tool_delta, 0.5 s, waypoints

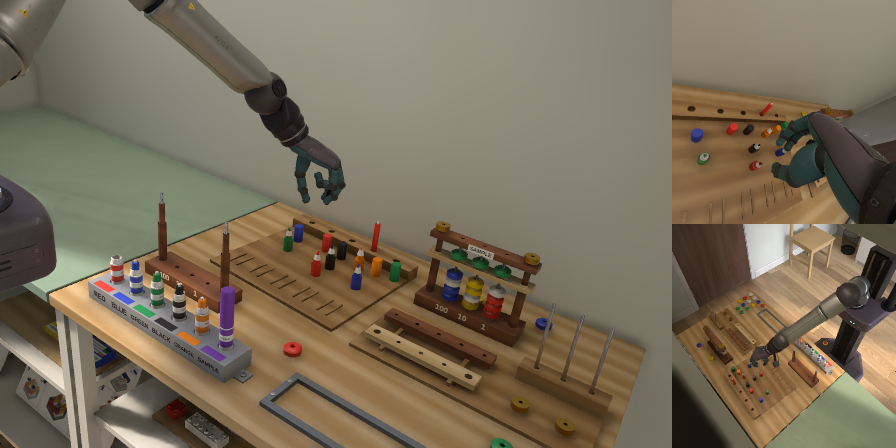R 8 434 1057, 1 100 -1, 97 -1 25, 25, tips 15 27 125, 24 67 125, 6 67 126, -10 41 66, -21 39 60. Base. Camera 616, 5 42 91, 99 -11 0

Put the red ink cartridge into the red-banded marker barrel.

R544654556501501500501t500500500i500499500m501500500r500500500l500500500 B500500500
